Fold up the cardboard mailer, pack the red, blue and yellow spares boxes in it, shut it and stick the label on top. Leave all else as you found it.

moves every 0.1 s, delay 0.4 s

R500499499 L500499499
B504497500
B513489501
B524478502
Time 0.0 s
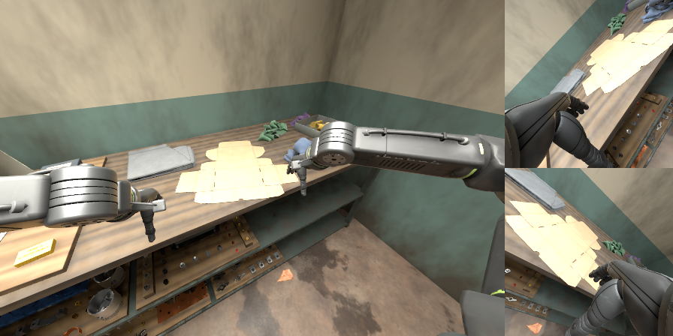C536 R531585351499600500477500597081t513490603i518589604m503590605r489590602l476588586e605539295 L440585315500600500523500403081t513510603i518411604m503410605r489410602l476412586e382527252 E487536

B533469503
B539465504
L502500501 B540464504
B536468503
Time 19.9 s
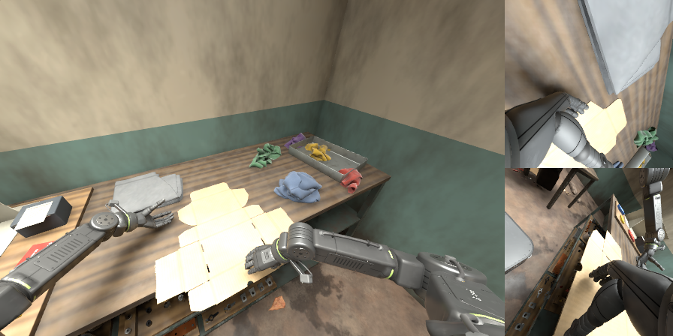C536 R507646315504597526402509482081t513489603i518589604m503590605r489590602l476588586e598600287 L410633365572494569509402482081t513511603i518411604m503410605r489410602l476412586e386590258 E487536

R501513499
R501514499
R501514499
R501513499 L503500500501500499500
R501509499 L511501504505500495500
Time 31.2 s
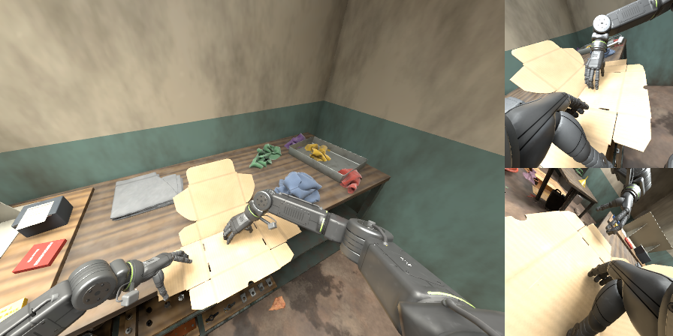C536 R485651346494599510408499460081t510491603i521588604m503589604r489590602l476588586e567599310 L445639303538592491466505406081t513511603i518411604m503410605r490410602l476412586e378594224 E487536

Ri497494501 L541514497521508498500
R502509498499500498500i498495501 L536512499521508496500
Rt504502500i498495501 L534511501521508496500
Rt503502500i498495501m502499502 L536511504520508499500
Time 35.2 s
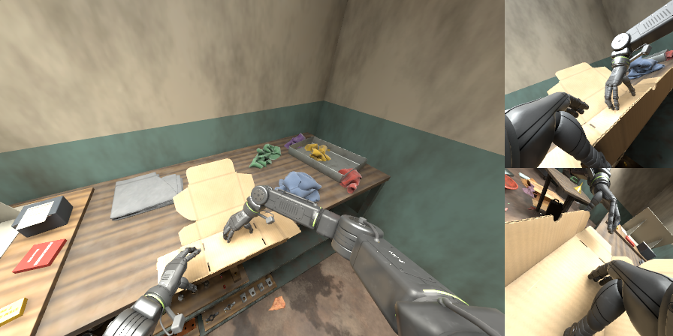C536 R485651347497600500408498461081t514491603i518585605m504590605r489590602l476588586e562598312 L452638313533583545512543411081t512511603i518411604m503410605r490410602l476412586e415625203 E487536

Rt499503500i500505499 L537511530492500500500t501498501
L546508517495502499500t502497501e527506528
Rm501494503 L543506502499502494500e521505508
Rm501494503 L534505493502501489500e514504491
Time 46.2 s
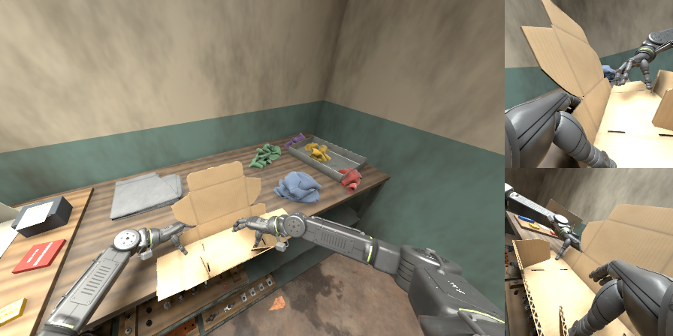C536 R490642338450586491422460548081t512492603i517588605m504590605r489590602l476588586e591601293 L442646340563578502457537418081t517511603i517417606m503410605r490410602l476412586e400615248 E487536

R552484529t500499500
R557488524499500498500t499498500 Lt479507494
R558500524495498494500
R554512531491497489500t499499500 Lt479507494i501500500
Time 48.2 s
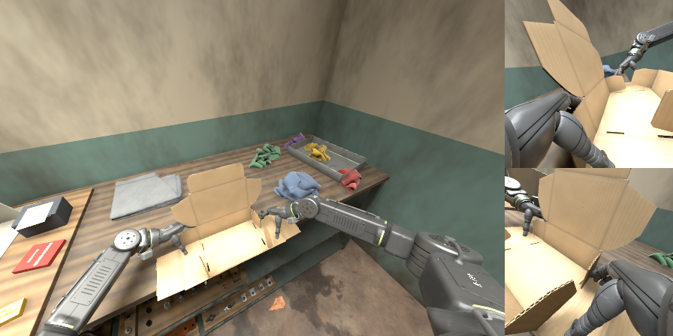C536 R511645350466591476436497577081t513490603i517590604m504590605r489590602l476588586e595593296 L442646340562578502456537418081t515511603i518414605m503410605r490410602l476412586e400615248 E487536

R482504505t503500500 Lt477506493
R499501500505502498500 Lt479506494
R515499493505496495500t502500500 Li500501500
R532498492505494495500i499500500
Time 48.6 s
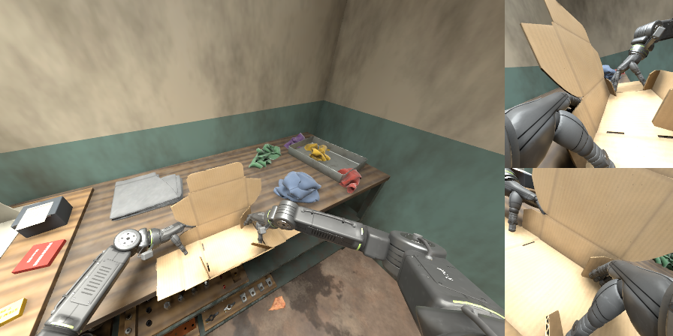C536 R496647347475596486450500586081t511489603i518589604m504590605r490590602l476588586e587597300 L442646340562578502457536418081t515511603i518410604m503410605r490410602l476412586e400615248 E487536

R547497496504497499500e540477483
R551496503503502505500
R544496508503507512500t500498500 Li501501500
R530497509503508512500 Lt477507493i501502501
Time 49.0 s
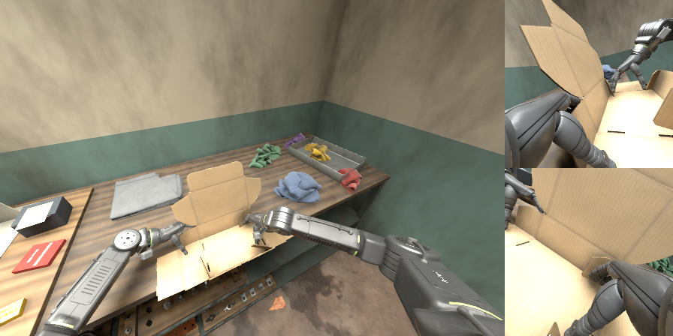C536 R497647347477597493451495587081t513491603i519589604m504589605r490590602l476588586e585600299 L442646340562578501456536418081t516511603i517411604m503410605r490410602l476412586e400615248 E487536

R516498506502506508500t499500500 Lt477507493i501503501
R505499503 Lt476507493i500504502
Lt475506492i500504501
hold
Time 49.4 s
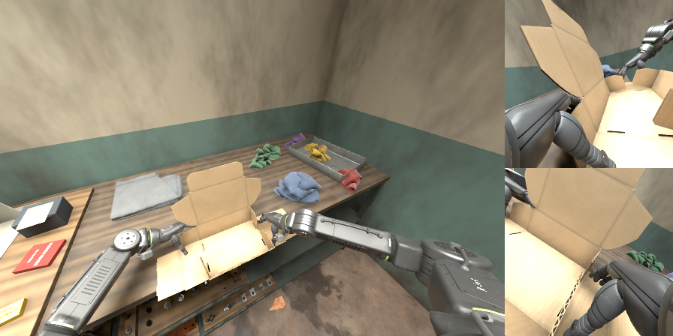C536 R512646348470595498454488588081t514489603i518589604m504589605r490590602l476588586e598594292 L442646340562578501456536418081t516510603i518412604m503410605r490410602l476412586e400615248 E487536

hold
Lt475505492i500501500
Lt474505492
hold
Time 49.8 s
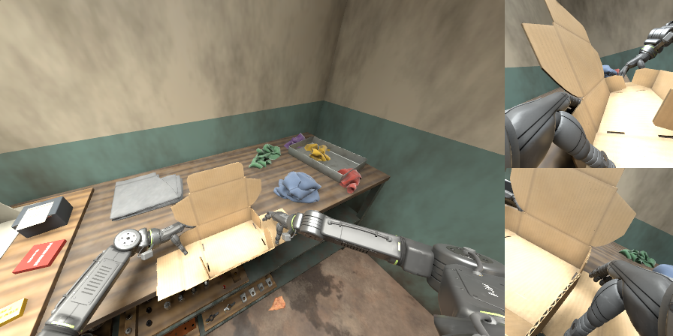C536 R515645349466594500458484590081t513490603i518589604m504589605r490590602l476588586e601593289 L442646340563578502457536418081t515511603i518416606m503410605r490410602l476412586e400615248 E487536

R497501501 Li500501500
Lt475505492
hold
Lt476505492i500501500
Li500502501
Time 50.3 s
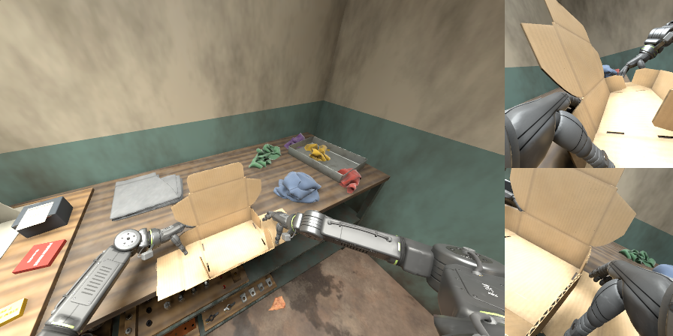C536 R515645349466594501459484590081t513490603i518589604m504589605r490590602l476588586e601593289 L442646340562578502457536417081t514511603i517417606m503410605r490410602l476412586e400615248 E487536

hold
R499500500501500500500 Lt477505493i501502501
R508496501506501499500 L500511498503502498500t478506493
R519491502513504498500 Lt479506494i501502501
R530488502519506497500 L501511497503503498500t479506494i500502500
R537489501521508496500 L502511496503503498500i500501500
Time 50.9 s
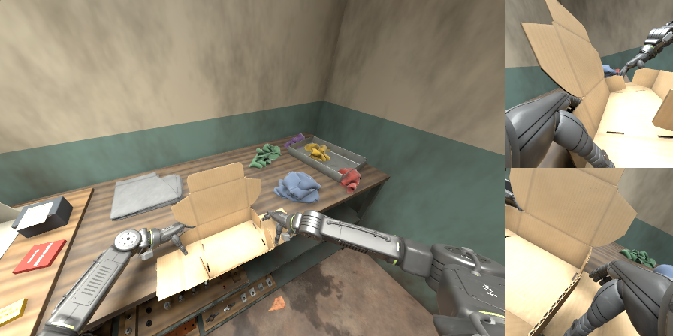C536 R514645350466594501459484590081t513490603i518589604m504589605r490590602l476588586e601593289 L442646340562578502457536417081t514511603i517419606m503410605r490410602l476412586e400615248 E487536

R544493497520510496500 L502511496503503498500t479505494i500499499
R551498494517513496500 L502511497503503499500t480506494
R553507484512515497500e522488462 Lt480506494i501499500
R551517474506515497500 Lt478506494
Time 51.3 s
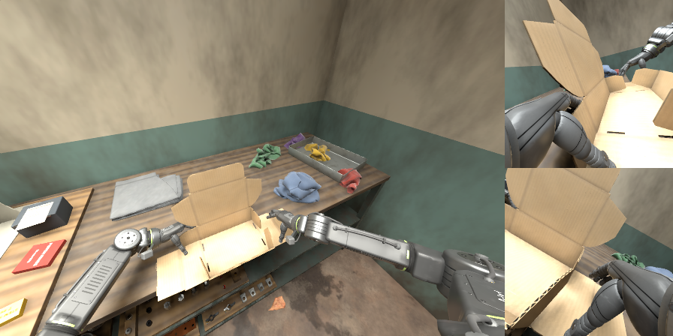C536 R520643350468594513461474589081t513490603i518589604m504590605r490590602l476588586e605592284 L442646340563578501456536418081t516511603i518420607m503410605r490410602l476412586e400615249 E487536

R542529466502514498500 Lt477505493i501501501
R530538463499511497500 Li501500500
R516543470497508499500 Lt476504493i501500499
R503543480495505501500 Li501499499
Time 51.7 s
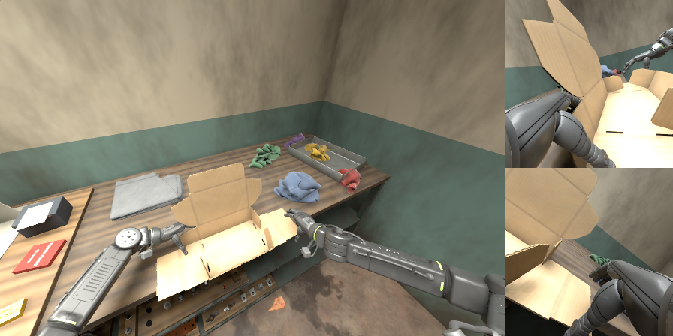C536 R539643348476590537474457586081t513489603i518589604m504590605r490590602l476588586e614588269 L442646340562578499454536419081t515511603i517418606m503410605r490410602l476412586e400614250 E487536

R493534498498503506500 L500511498503501498500i501499500
R486522514503502510500 L499511498i500501501
R485503522505498510500 Lt478504493i500502501
R487485521505493508500 Li500501500
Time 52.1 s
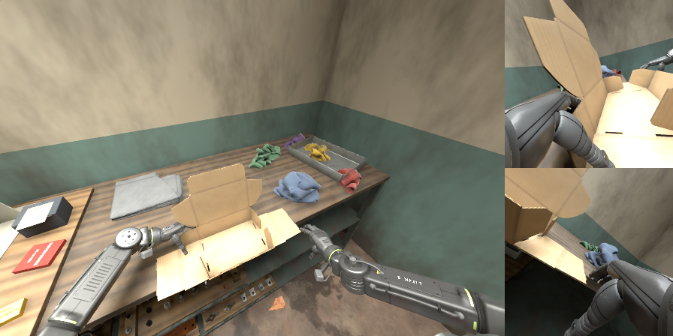C536 R549655338482590539484458589081t513489603i518589604m504590605r490590602l476588586e615592261 L442646340562578499454536419081t514511603i517418606m503410605r490410602l476412586e400614250 E487536

R488468513503490506500e509482512 Lt479504494
R487455504501488506500m501501500e517466516 Lt481504495i501500500
R483451496499489506500 Lt483504495
R476452492497490507500 Lt482504495
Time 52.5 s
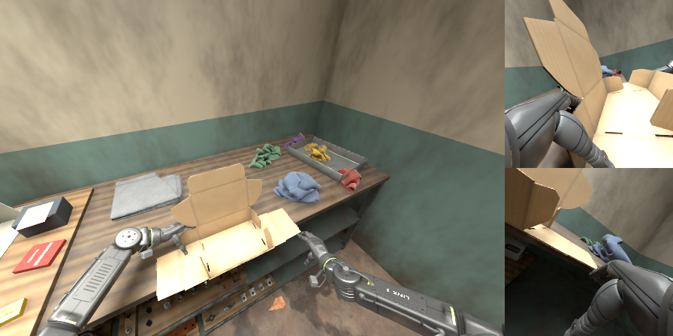C536 R546662340474588540489456589081t513489603i518589604m503589605r490590602l476588586e610600258 L442646340563578499454536419081t514511603i517417606m503410605r490410602l476412586e400614250 E487536

R467457492500491507500 Li501501500
R459464494503491506500 Lt482504495
R458477492505497508500i501502500 Lt483504495i501502500
R462489487505505510500 Li501503501
